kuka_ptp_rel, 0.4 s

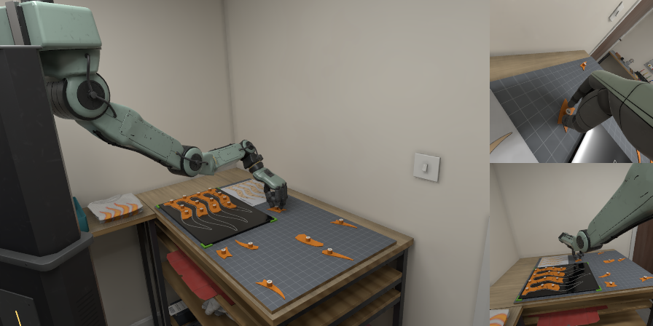R joints 12 46 42 -39 -88 91, 716 -272 37, 0 -3 -100, -20 -98 3, 10, tips 20 35 149, 21 76 150, 7 53 89, -13 49 80. Torso joints 695. Base. Camera -531 -688 628, 88 38 -29, 38 -92 -7

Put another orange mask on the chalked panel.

PTP_REL {A1 0.02, A2 0.41, A3 -1.38, A4 -0.02, A5 0.76, A6 0.58}
GRIP(3.3)
SET_thumb({thumb_x -0.5, thumb_y 2.1, thumb_z 0.7})
SET_index({index_x 0.1, index_y -2.0, index_z 0.4})
SET_ring({ring_x 0.0, ring_y -0.7, ring_z -0.3})
